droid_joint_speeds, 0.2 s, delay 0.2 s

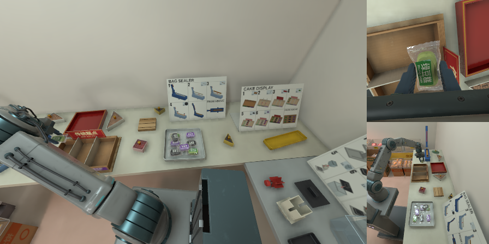R joints 16 50 -18 69 4 55 -34, 639 -326 136, 2 -22 -97, 9 -97 23, 37. Torso joints 530. Base. Head -86 46. Camera -70 70 723, 5 -70 -72, -100 -7 0

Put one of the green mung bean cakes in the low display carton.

[0.04, 0.10, 0.03, -0.03, 0.02, -0.08, -0.02, 0.67, 0.000, 0.000, 0.000, 0.00, 0.00, 0.00]
